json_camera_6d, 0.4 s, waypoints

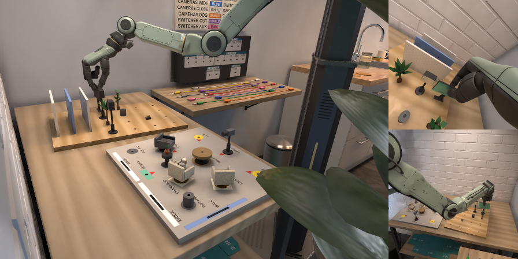R -388 -172 1031, -11 93 36, -90 6 -42, 0, tips 20 47 148, 22 66 150, 8 53 84, -13 48 74. Base. Camera 397, 5 -92 -40
{"arm": {"position": [-0.388, -0.172, 1.031], "rotation": [0.412, 0.375, -0.831, -0.905, 0.061, -0.421], "gripper": 0.000, "thumb": [0.020, 0.047, 0.148], "index": [0.022, 0.066, 0.150], "middle": [0.008, 0.053, 0.084], "ring": [-0.013, 0.048, 0.074]}, "base": [0.000, 0.000, 0.000]}

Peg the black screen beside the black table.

{"arm": {"position": [-0.384, -0.245, 0.998], "rotation": [0.412, 0.375, -0.830, -0.905, 0.061, -0.421], "gripper": 0.000, "thumb": [0.021, 0.059, 0.144], "index": [0.024, 0.055, 0.146], "middle": [0.008, 0.053, 0.077], "ring": [-0.013, 0.050, 0.069]}, "base": [0.000, 0.000, 0.000]}
